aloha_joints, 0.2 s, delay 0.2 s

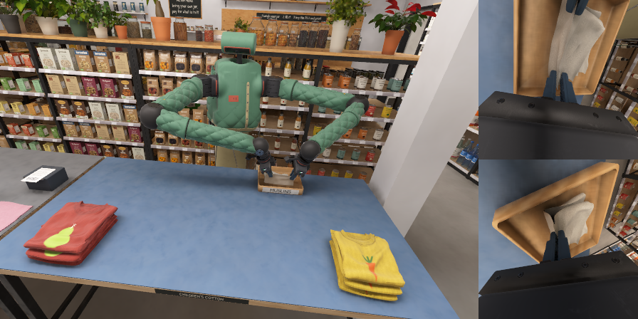R joints 87 29 -103 109 -80 55 4, 643 90 66, -18 42 -89, -91 27 31, 3. L joints 89 48 -104 106 106 -82 -50, 675 200 66, -36 -12 -93, -91 27 32, 9. Torso joints 655. Base. Camera 1597 -281 711, -85 18 -49, 18 98 5
[1.551, 0.837, -1.809, 1.857, 1.856, -1.425, -0.864, 0.09, 1.524, 0.506, -1.800, 1.905, -1.401, 0.954, 0.064, 0.02, 0.655, 0.000, 0.000, 0.000]

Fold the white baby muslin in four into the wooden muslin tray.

[1.525, 0.801, -1.811, 1.794, 1.863, -1.434, -0.890, 0.05, 1.504, 0.501, -1.809, 1.850, -1.358, 0.951, -0.002, 0.04, 0.653, 0.000, 0.000, 0.000]
